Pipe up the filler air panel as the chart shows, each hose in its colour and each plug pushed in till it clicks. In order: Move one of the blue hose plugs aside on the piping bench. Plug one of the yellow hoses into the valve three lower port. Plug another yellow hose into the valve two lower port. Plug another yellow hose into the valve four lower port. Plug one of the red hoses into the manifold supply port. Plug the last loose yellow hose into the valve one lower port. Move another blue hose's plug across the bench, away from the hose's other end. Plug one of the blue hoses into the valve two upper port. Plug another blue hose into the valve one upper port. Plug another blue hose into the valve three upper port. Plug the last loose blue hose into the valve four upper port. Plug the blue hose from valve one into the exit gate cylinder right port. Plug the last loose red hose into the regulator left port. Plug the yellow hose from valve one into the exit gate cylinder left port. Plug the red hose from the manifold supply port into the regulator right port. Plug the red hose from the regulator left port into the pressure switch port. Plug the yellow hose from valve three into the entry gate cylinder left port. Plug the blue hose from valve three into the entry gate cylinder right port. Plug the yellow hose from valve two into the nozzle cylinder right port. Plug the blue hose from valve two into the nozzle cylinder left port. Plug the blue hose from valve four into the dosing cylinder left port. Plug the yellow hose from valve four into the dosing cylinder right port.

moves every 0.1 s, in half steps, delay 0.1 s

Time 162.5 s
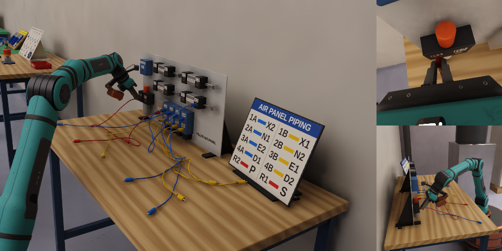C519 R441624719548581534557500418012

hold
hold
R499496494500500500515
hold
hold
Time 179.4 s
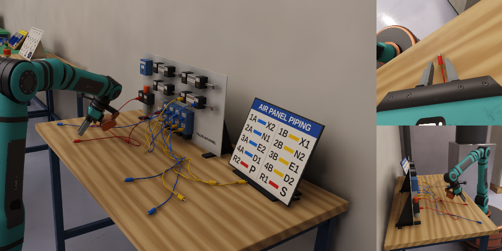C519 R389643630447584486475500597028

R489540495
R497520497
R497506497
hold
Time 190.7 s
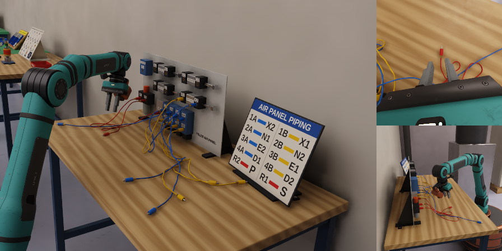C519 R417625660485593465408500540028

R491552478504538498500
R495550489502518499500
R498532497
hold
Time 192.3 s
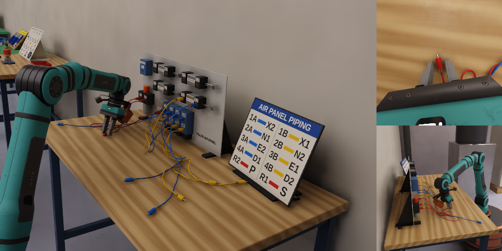C519 R413651654478593471420500560028

hold
R498496497500500500472
hold
hold
R500498497
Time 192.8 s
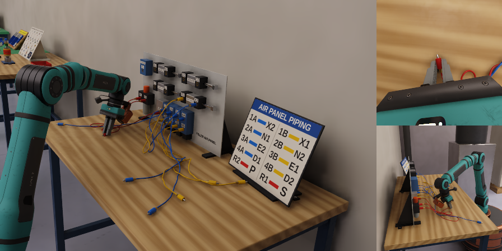C519 R413651654478593471420500560013

hold
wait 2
R490488483
R476478465
R461464444502498499500
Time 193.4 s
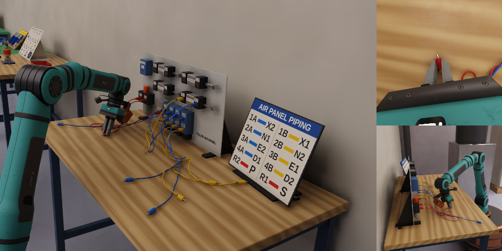C519 R412650653478593471420500560012

R450452437502494499500
R445444439500486500500
R443438450500476500500
R446434467500464500500
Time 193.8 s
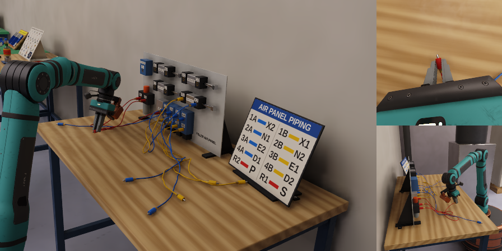C519 R403642642481594470417500555012

R449432480500458500500
R451432490498454501500
R457432498498450501500
R463432505498448501500
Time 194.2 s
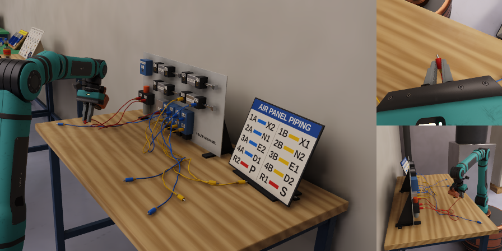C519 R394630639489593466405500531012

R473434514500446500500
R484438525500446500500
R495440535500444500500
R502444540500444500500
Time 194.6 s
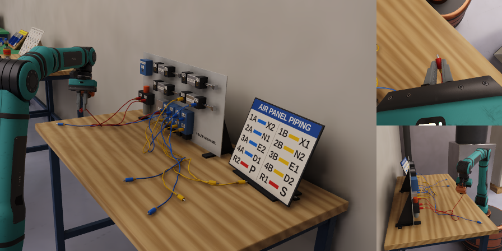C519 R390618642502593464400500496012

R507446541500444500500
R507444542500444500500
R507444543500444500500
R507446543500444500500
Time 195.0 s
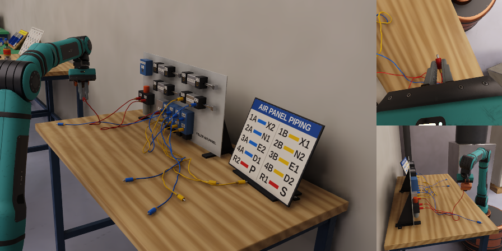C519 R391608651514593467408500460012

R508446542500444500500
R509446543501444498500
R508444543501444498500
R507444544501444499500
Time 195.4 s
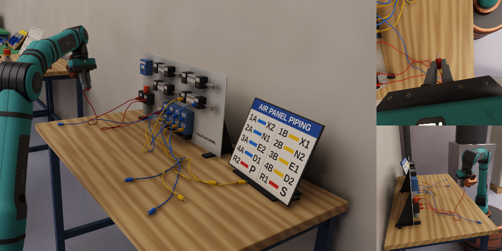C519 R392600658523593473425500433012

R507446543500444500500
R509448544499444498500
R515448545499444498500
R524454551500442496500
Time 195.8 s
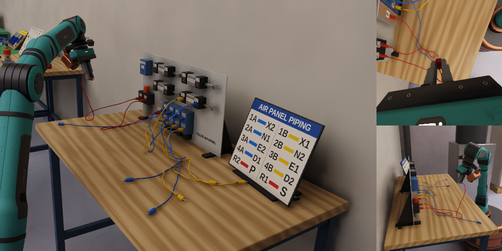C519 R394590667532593483454500411012

R536464557500442494500
R552478562499442490500
R564490565500442488500
R571498567503444486500
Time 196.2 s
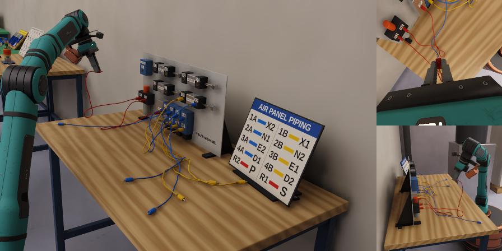C519 R402583679540592497494499400012

R573500567504444486500
R575500566505446486500
R575504570505446485500
R577504568506448485500
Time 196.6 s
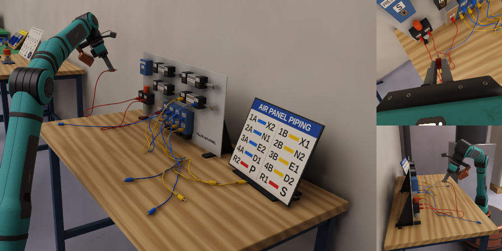C519 R416584692545588514530500405012

R576506566507454488500
R575512561506466492500
R572518556505478496500
R561520545504488498500
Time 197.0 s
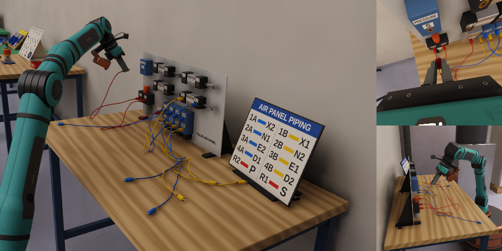C519 R430586705545584529554499416012

R547514531
R524506514
R509500504
hold
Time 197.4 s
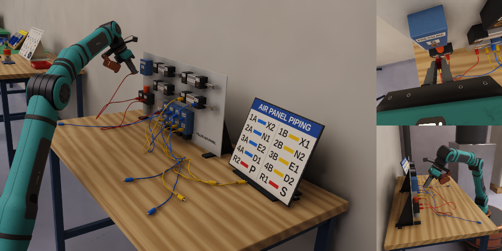C519 R438589711545584531557500418012

hold
hold
hold
hold
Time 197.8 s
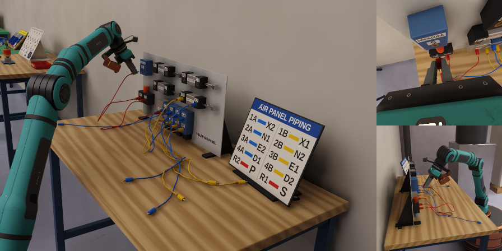C519 R438589711545584531557500418012

hold
hold
R500496497499500502500
R503494500493500510500
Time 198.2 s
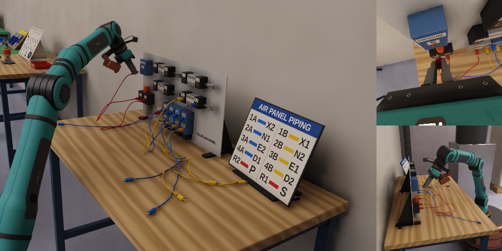C519 R438589711545584531557500418012

R506490502487500518500
R508490506484502523500
R507490505484500523500
R508492503489500516500
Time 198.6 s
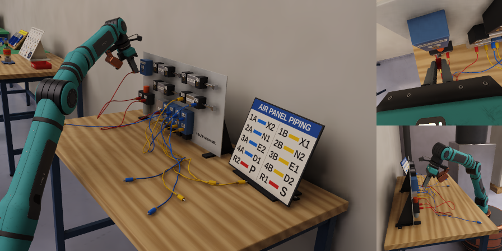C519 R439588712537589526557500418012

R509492501
R509492501
R508492503
R509498504
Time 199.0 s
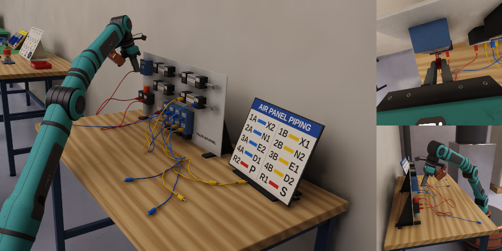C519 R441587713530593521557500418012

R509498504
R510498502
R509496504
R511498505
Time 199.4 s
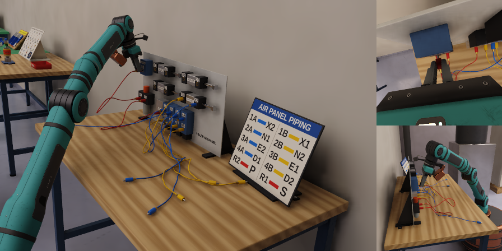C519 R443587714530593521557500418012

R513498506
R514500507
R514500507
R514500507
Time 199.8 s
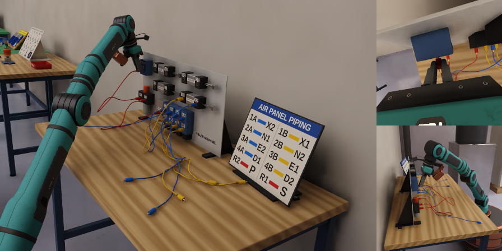C519 R444587715529593520557500418012

R508500503
R501498498
R496496495
hold
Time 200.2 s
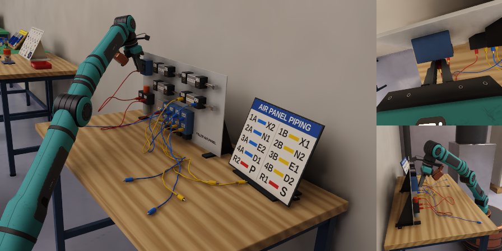C519 R444587715530593521557500418012

R496496495
hold
hold
hold
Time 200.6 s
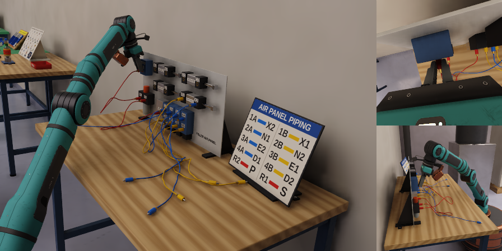C519 R444587715530593521557500418012

R499496494500500500515
hold
hold
hold
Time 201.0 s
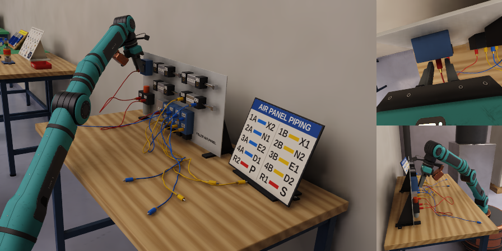C519 R444587715530593521557500418027

R496496495
R486482488
R475466480
R455452466
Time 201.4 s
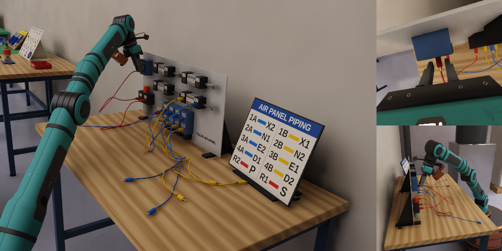C519 R443586715530593521557500418027

R446450455501502498500
R450458439501506498500
R468474427501510498500
R498498417501516498500
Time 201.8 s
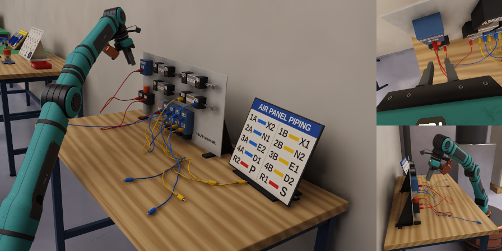C519 R435578707531593521556500417027

R519512405501520498500
R534524390501524498500
R542526377501528498500
R543530372502530496500
